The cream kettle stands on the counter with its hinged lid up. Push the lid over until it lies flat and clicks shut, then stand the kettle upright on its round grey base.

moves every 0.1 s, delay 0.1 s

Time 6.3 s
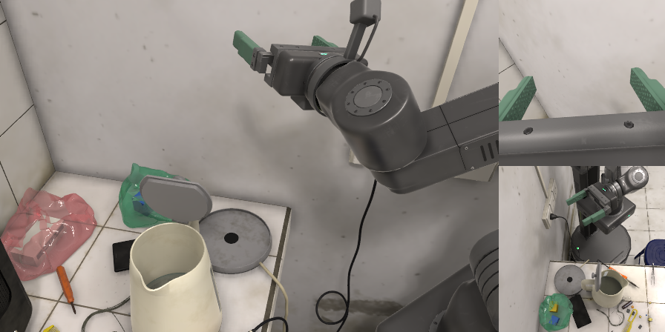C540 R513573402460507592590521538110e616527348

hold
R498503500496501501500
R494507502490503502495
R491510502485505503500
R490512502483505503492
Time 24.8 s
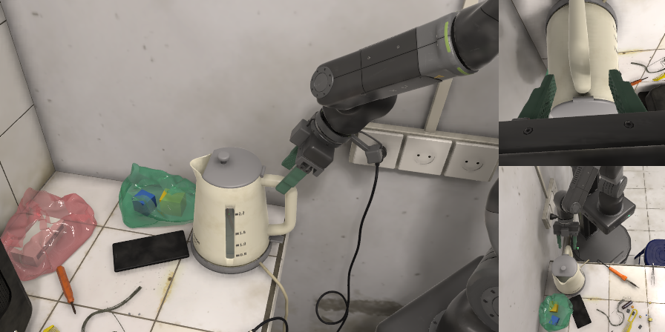C540 R522645418450586510481501402082e588527359

R507457497
R506462498500500500509
R505471498
R503480499
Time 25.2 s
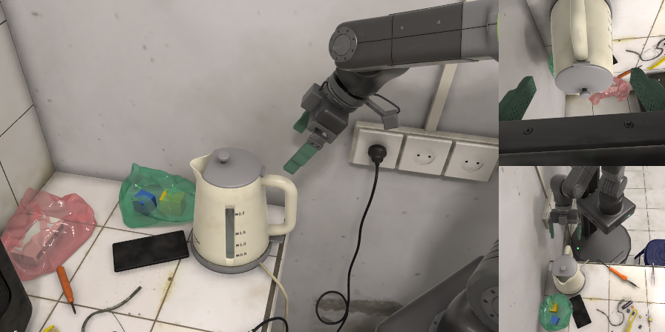C540 R524629417451587510481501402110e599526348

R501490499
hold
R499499499
hold
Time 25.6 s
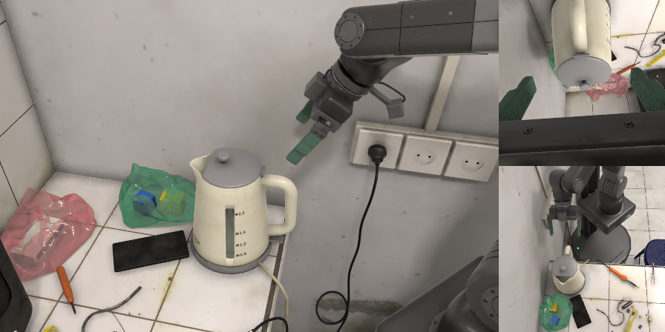C540 R525626417451587510481501402110e601526347

hold
hold
hold
hold
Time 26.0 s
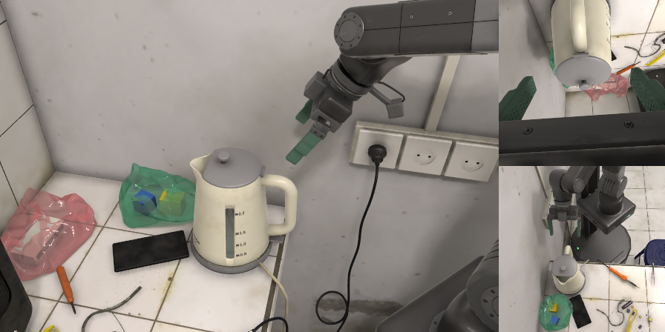C540 R525626417451587510481501402110e601526347

hold
hold
hold
hold
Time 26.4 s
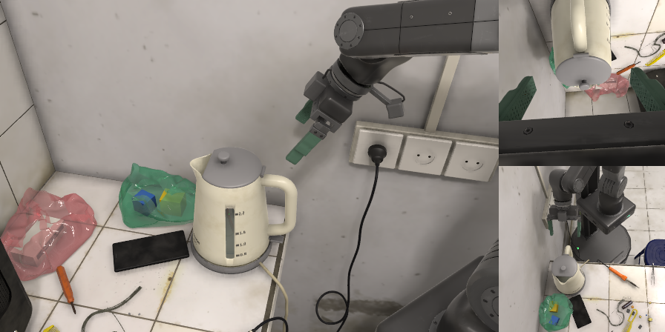C540 R525626417451587510481501402110e601526347

hold
hold
hold
hold
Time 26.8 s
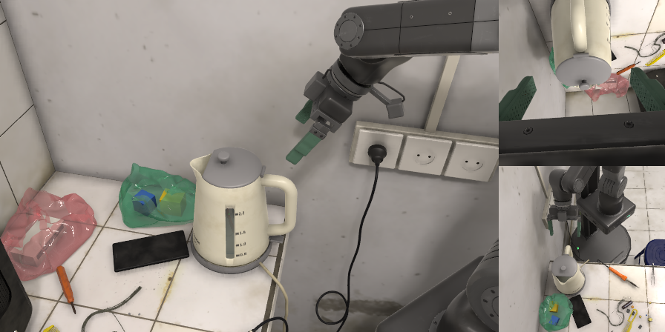C540 R525626417451587510481501402110e601526347

done
